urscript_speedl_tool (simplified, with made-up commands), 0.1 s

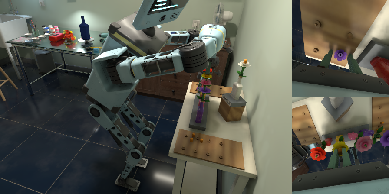R 336 455 955, 0 100 -2, -31 -2 -95, 13. L 369 674 1141, -18 98 9, -22 5 -98, 47. Base. Camera 1479, 0 55 84, 100 -1 0

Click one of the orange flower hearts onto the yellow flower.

right: speedl(in_tool([0.000, 0.000, 0.020, 0.00, 0.00, 0.00]), a=5)
right: rq_move(255)
left: speedl(in_tool([0.000, 0.000, 0.000, 0.00, 0.00, 0.00]), a=5)
left: rq_move(146)
set_base([0.000, 0.000, 0.00])
